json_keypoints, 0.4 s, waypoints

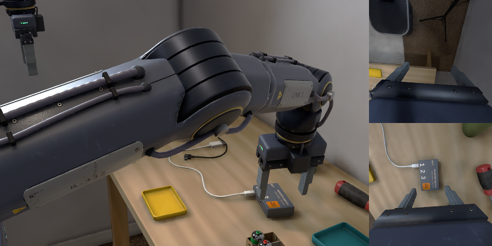R 656 24 59, 4 17 -98, 97 -25 0, 74. L 267 525 232, 1 0 -100, 0 100 0, 110. Camera 210 -504 485, 38 84 -39, 91 -42 -1
{"right": {"points": [650.3, 4.0, 177.3, 610.1, 35.9, 59.1, 701.2, 12.8, 59.2]}, "left": {"points": [266.7, 524.7, 351.6, 267.5, 590.2, 231.9, 267.4, 460.2, 231.3]}}

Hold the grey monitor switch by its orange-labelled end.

{"right": {"points": [649.8, 4.6, 174.6, 609.8, 36.6, 56.4, 700.9, 13.3, 56.7]}, "left": {"points": [269.5, 522.9, 350.7, 269.1, 568.9, 231.1, 269.9, 479.0, 230.3]}}
